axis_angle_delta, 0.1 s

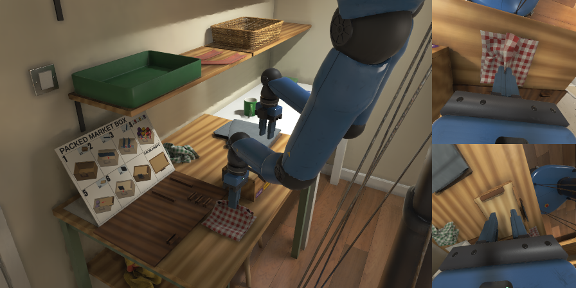R 438 -319 207, 0 0 -100, -96 28 0, 30. L 423 -25 70, 0 14 -99, 1 99 14, 4. Base. Camera 6 806 815, 44 -75 -48, -86 -51 0

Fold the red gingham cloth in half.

right position: 0.0 0.0 0.0
left position: -0.1 -1.3 -1.5; rotation: 1.00 -0.01 -0.01 1.0; gripper: 0.0
base: 0.0 0.0 0.0
